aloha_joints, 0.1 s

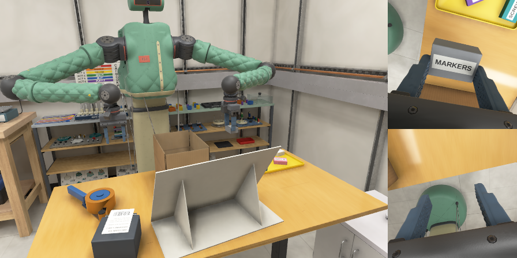R joints 58 58 -74 122 69 -89 62, 622 -259 202, 0 0 -100, 0 -100 0, 60. L joints 58 58 -71 117 71 -89 148, 662 287 206, 0 0 -100, 100 3 0, 57. Torso joints 829. Base. Camera 1733 -239 570, -91 29 -30, 31 95 -3
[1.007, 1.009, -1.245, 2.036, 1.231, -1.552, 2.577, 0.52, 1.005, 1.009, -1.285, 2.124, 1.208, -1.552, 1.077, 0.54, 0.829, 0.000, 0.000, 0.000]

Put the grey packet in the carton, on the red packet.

[1.053, 0.907, -1.246, 2.043, 1.244, -1.622, 2.671, 0.43, 1.005, 1.010, -1.285, 2.125, 1.208, -1.552, 1.077, 0.54, 0.828, 0.000, 0.000, 0.000]
